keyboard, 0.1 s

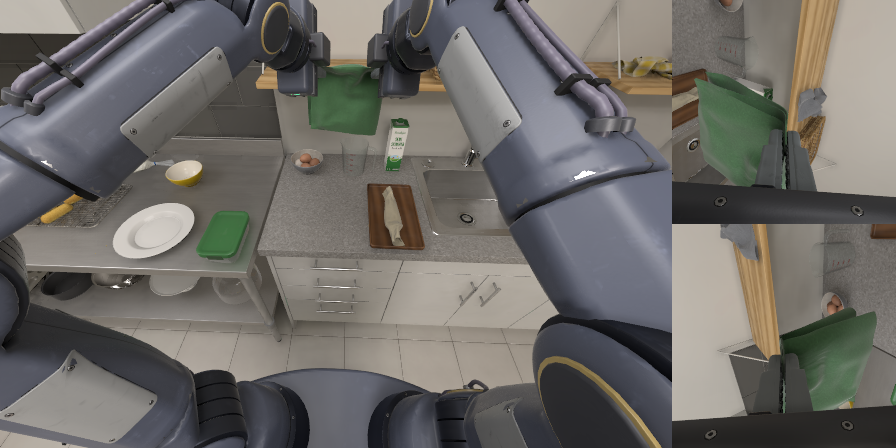R 76 139 497, -17 46 87, -2 88 -47, 2. L -30 138 501, 26 46 85, 2 -88 47, 3. Base. Head 3 48. Camera 695, 0 74 67, 100 0 0

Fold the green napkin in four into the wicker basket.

R> x2 L> x2
